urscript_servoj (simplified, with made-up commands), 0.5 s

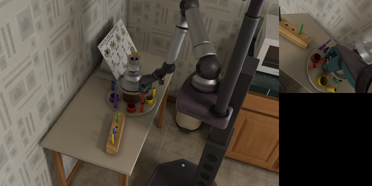R joints 47 63 18 126 -35 -34 -28, 408 -65 175, 5 3 -100, 94 34 6, 1, tips 16 36 124, 17 58 126, 7 45 63, -10 43 56, -22 42 51. Torso joints 895. Base. Camera -116 1192 1398, 30 -68 -67, -89 -46 7
servoj([0.8244, 1.1005, 0.3204, 2.2025, -0.6143, -0.5865, -0.4830])
rq_move(254)
set_thumb([0.016, 0.036, 0.124])
set_index([0.017, 0.058, 0.126])
set_middle([0.007, 0.045, 0.063])
set_ring([-0.010, 0.043, 0.056])
set_little([-0.022, 0.042, 0.051])
set_torso([0.895])
set_base([0.000, 0.000, 0.0000])

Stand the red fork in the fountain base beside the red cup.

servoj([0.8045, 1.1922, 0.2898, 2.1512, -0.6151, -0.6293, -0.5084])
rq_move(255)
set_thumb([0.017, 0.044, 0.122])
set_index([0.017, 0.050, 0.123])
set_little([-0.021, 0.042, 0.051])
